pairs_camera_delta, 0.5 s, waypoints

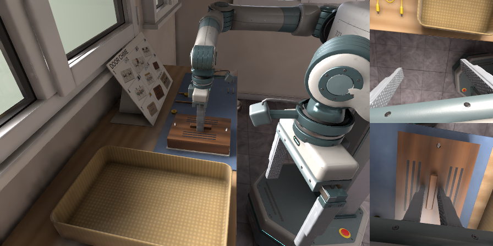R 59 8 867, 1 80 60, -18 59 -79, 27. L 187 146 432, 1 80 60, -6 -60 80, 128. Base. Camera 1351, 0 -80 -60

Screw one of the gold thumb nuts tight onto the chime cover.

R: position x=-1 y=-17 z=-12 rotation rx=+0.0 ry=+0.1 rz=+0.0 grip=-1 | L: position x=+0 y=+0 z=+0 | base forward=+0 left=+0 turn_left=+0.0
